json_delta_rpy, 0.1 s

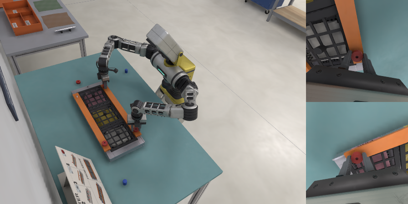R 436 -221 74, 0 0 -100, 18 98 0, 32. L 433 225 74, 0 0 -100, -90 43 0, 32. Base. Camera 913 960 1267, -43 -54 -73, -84 54 9

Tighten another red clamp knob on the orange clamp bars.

{"right": {"rotation": {"roll": -0.1, "pitch": 0.0, "yaw": -11.8}, "grip": 0.18}, "left": {"rotation": {"roll": 0.0, "pitch": 0.0, "yaw": -11.7}, "grip": 0.18}}
